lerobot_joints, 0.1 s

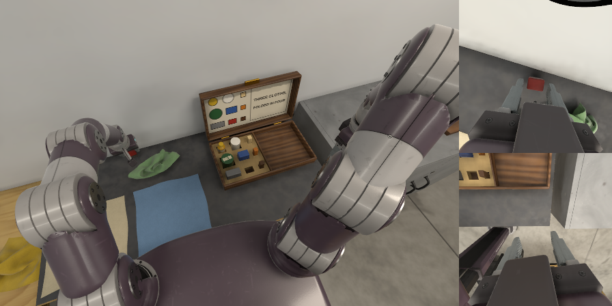R joints 50 13 17 112 0 38 -65, 281 -451 258, 0 -1 -100, 26 -97 1, 61. L joints 8 50 43 49 -6 15 9, 611 267 55, 37 8 -93, 20 -98 0, 49. Torso joints 834. Base. Head -14 57. Camera 10 -18 836, 52 -13 -84, -25 -97 0
{"right_j1.pos": 49.9, "right_j2.pos": 12.7, "right_j3.pos": 17.2, "right_j4.pos": 111.6, "right_j5.pos": -0.2, "right_j6.pos": 38.0, "right_j7.pos": -64.6, "right_grip.pos": 65, "left_j1.pos": 7.6, "left_j2.pos": 49.9, "left_j3.pos": 43.2, "left_j4.pos": 49.5, "left_j5.pos": -5.6, "left_j6.pos": 15.3, "left_j7.pos": 8.8, "left_grip.pos": 52, "t1.pos": 834.1, "forward.pos": 0.0, "left.pos": 0.0, "turn_left.pos": 0.0, "pan.pos": -14.3, "tilt.pos": 57.3}

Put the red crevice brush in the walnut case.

{"right_j1.pos": 49.9, "right_j2.pos": 12.6, "right_j3.pos": 17.2, "right_j4.pos": 111.7, "right_j5.pos": -0.2, "right_j6.pos": 38.0, "right_j7.pos": -64.6, "right_grip.pos": 65, "left_j1.pos": 7.6, "left_j2.pos": 53.3, "left_j3.pos": 42.0, "left_j4.pos": 47.2, "left_j5.pos": -5.7, "left_j6.pos": 14.9, "left_j7.pos": 8.9, "left_grip.pos": 63, "t1.pos": 834.1, "forward.pos": -0.1, "left.pos": 0.1, "turn_left.pos": 0.0, "pan.pos": -14.3, "tilt.pos": 57.3}
